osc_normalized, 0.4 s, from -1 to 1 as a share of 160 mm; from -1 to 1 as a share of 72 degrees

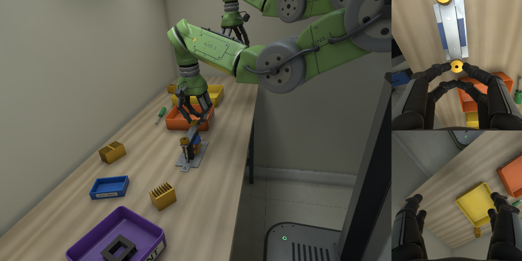R 408 -431 229, 0 0 -100, 55 84 0, 126, tips 18 -74 147, 18 74 147, -18 74 147, -18 -74 147. L 460 -31 96, -1 -7 -100, 99 -15 0, 18, tips 19 17 146, 18 -17 146, -18 -6 142, -18 6 142. Base. Camera 212 621 435, 32 -81 -49, -95 -31 -11

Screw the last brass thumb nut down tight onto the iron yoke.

[0.000, 0.000, 0.000, 0.000, 0.000, 0.000, -1.00, 0.000, 0.000, 0.000, 0.000, 0.000, 0.000, 0.000, 0.000, 0.000, 0.000, 0.000, 0.000, -0.071, 0.048, -0.001, -0.004, 0.003, -0.579, 0.70, 0.002, 0.108, 0.042, 0.000, -0.152, 0.061, 0.000, -0.072, 0.037, 0.000, 0.073, 0.034, 0.000, 0.000, 0.000]
